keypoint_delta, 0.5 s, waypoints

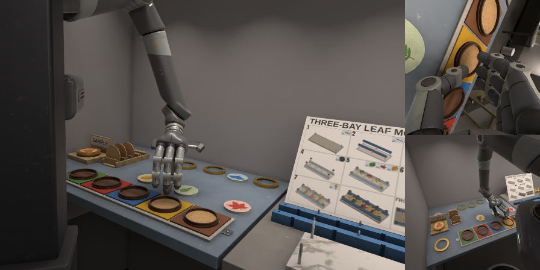R -81 298 777, 0 67 -74, 0 -74 -67, 13, tips 0 -19 175, 30 17 178, 0 17 178, -30 18 178. Base. Camera 358, 1 19 98, 100 -7 0

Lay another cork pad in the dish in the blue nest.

R459429528534514522547512514t500500500i500500500m500500500r500500500 B500500500
